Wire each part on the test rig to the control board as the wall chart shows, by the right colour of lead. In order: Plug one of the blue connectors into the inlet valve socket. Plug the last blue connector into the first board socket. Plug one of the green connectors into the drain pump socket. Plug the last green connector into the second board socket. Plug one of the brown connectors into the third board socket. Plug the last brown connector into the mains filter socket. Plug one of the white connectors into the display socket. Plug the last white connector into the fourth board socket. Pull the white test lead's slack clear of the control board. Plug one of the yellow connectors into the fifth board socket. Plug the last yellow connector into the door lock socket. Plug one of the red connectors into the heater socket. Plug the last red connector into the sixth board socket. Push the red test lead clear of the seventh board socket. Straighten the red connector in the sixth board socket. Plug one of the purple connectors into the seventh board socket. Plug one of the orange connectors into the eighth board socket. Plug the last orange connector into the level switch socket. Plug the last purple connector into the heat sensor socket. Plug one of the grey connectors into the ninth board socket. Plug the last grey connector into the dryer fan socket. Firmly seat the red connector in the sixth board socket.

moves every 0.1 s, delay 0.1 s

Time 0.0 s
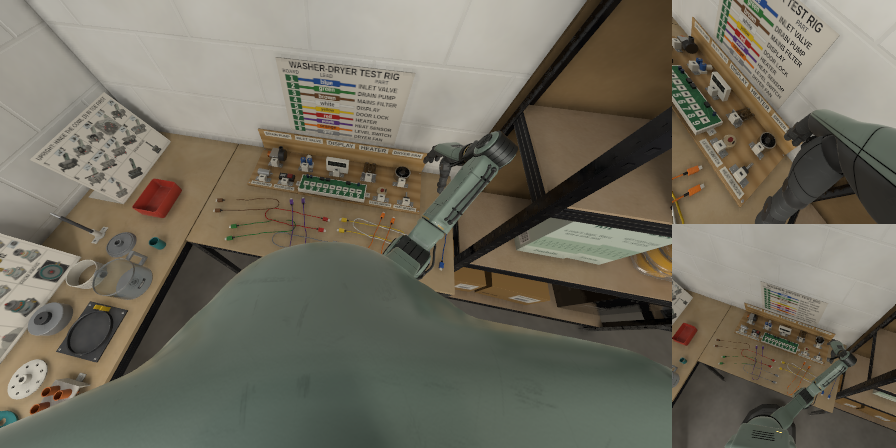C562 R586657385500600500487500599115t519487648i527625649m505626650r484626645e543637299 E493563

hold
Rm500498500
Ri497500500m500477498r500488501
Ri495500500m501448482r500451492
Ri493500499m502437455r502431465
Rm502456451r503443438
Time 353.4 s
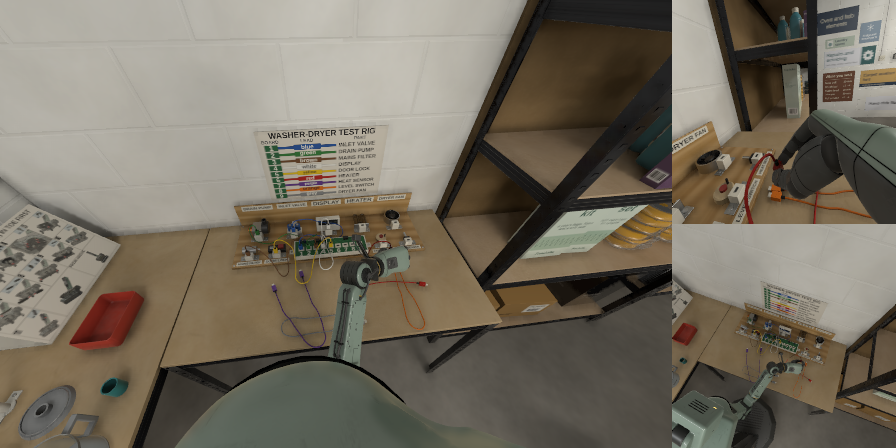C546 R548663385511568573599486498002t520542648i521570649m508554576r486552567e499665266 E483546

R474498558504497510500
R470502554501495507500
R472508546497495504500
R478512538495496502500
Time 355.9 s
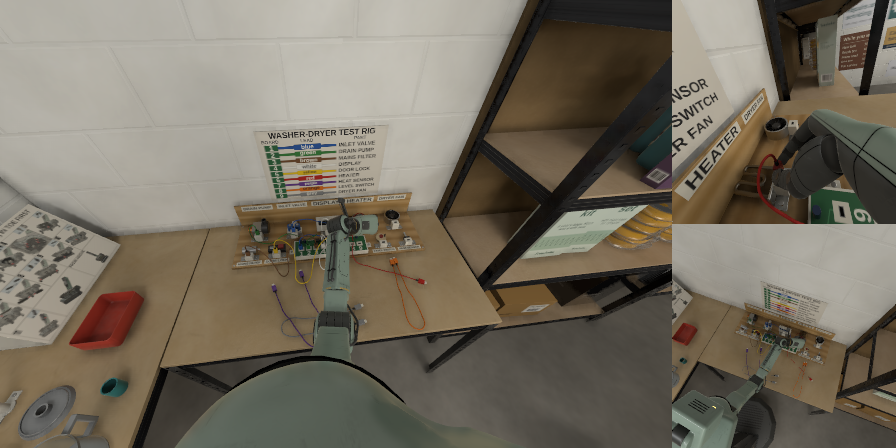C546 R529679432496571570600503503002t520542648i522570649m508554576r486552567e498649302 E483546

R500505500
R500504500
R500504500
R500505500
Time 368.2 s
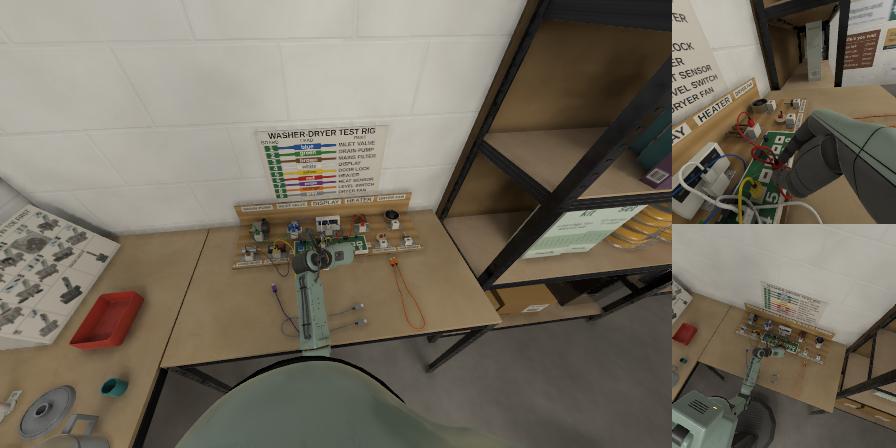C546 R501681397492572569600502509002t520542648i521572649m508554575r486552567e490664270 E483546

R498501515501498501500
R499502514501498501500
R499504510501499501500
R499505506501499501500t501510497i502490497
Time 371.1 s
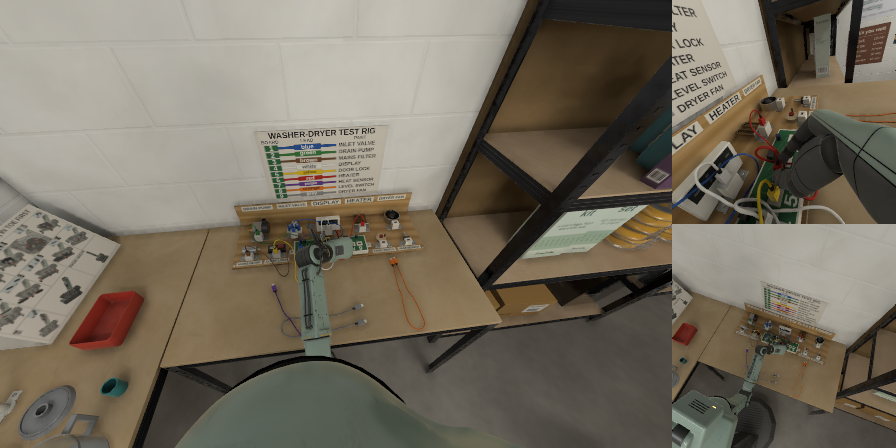C546 R501682404488571570599504512002t519542648i521572650m508554575r486552567e490662274 E483546

R499500500495505498500
R498499501493506498500t502512496i502488496
R499499501493506498500t502510497i502489497
R500502501494505498500t502513496i502487496
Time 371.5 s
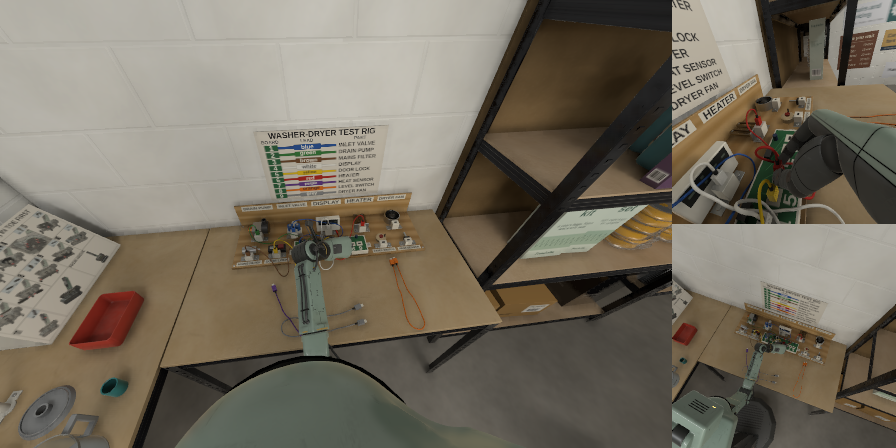C546 R501682404495576565600502505002t519542648i521572650m508554575r486552568e488660280 E483546

R500503500496503499500t502510497i502489497
R499504500
R499504501
R500504501
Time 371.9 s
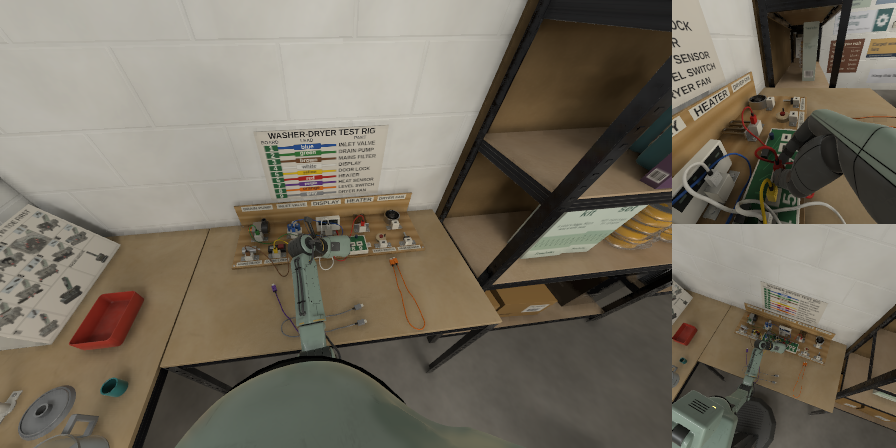C546 R501684404499579561600501501002t519543648i522572650m508554575r486552568e487659282 E483546

hold
R499502501
Rt502513496i502486495
Rt502515495i502484494
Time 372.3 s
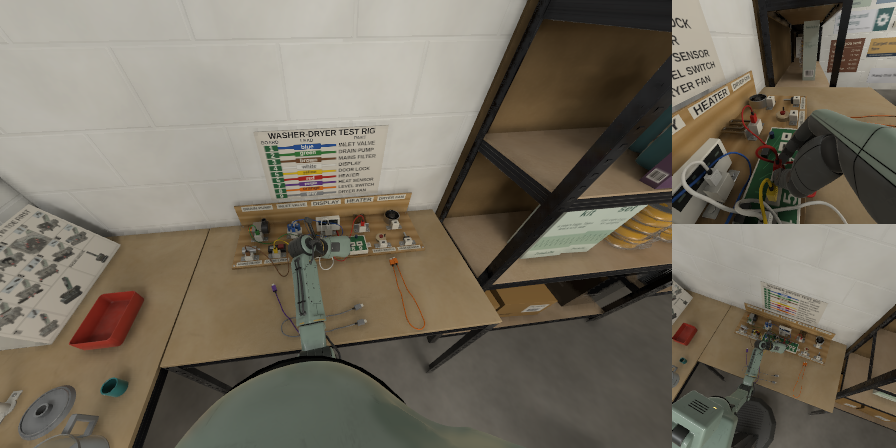C546 R501684404498579561600501501002t519543648i522572650m508554575r486552568e487659283 E483546

R500501499t502517494i502481493
R500501498t503520493i503479492
R500501498t503522492i504477492
Rt503524491i504476491
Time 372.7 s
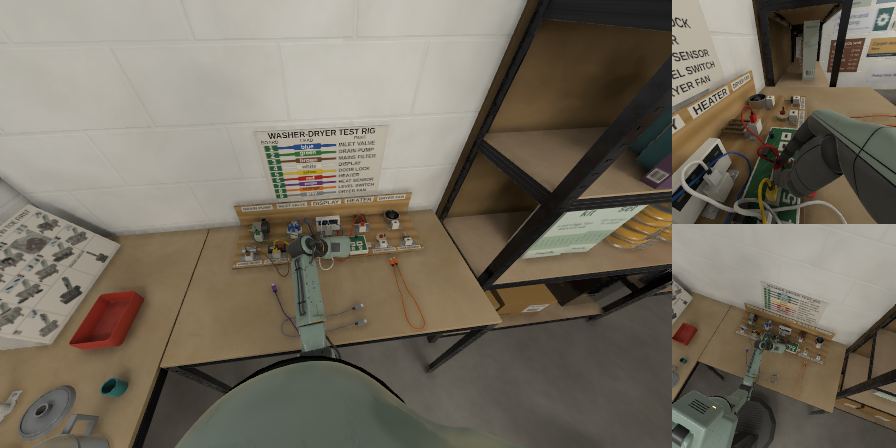C546 R501685403498579561600501501001t519543648i522572650m508554575r486552568e487659282 E483546

hold
R499502501
hold
R499503501
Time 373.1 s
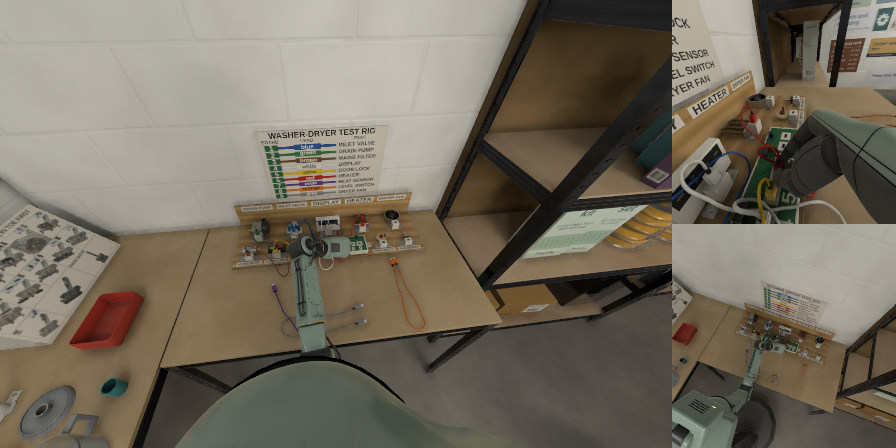C546 R501685403499579562600501501001t519543648i521572650m508554575r486552568e487659282 E483546

R500504501
R500504501
hold
hold
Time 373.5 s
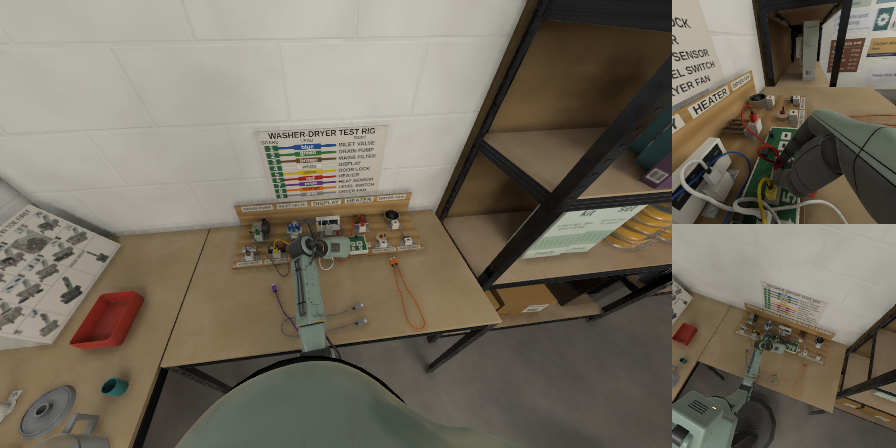C545 R501685404498579562600501501001t519543648i521571650m508554575r486552568e487659282 E483546

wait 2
R498503502495500495500
R497502504491499491500
R498504504493497494500
R499506502497496498500
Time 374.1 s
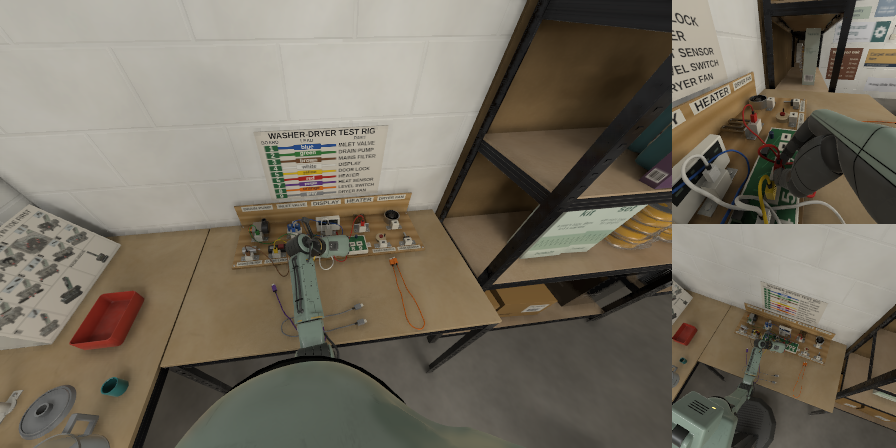C546 R500685404504583556600494503000t519544648i521572650m508554575r486552568e486658286 E483546

R500508501499495499500
R501510502499495500500
R501512502499496500500
R500513502499496500500
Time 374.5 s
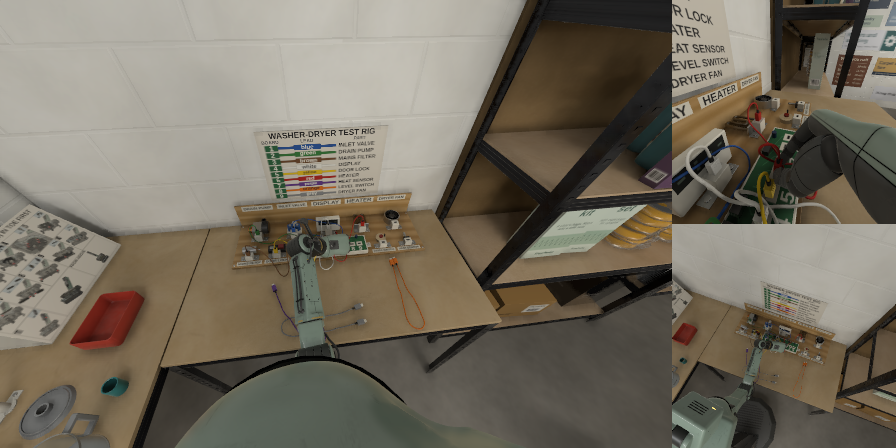C545 R500685405500583556599493510000t520544648i521572650m508554575r486552568e487659284 E483546

R500514501
R500513502
R500510502
hold
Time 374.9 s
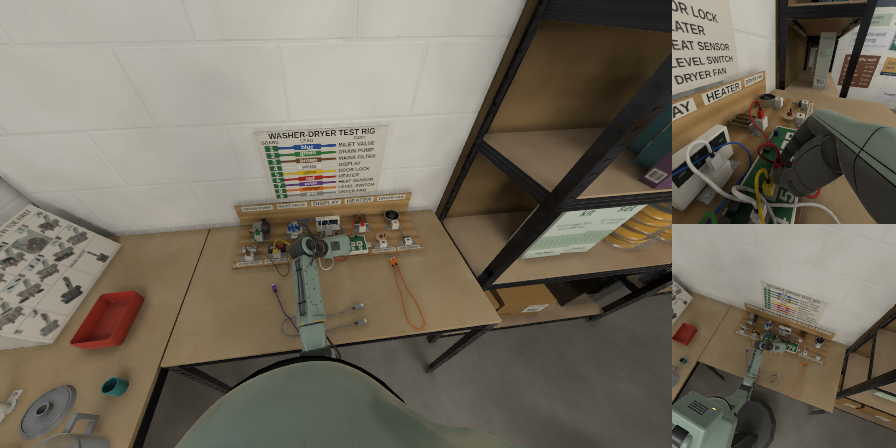C545 R500687405499583556599493513000t520544648i521572650m508554575r486552568e487659283 E483546

R500506501
R500502501
R500499501
R500498501
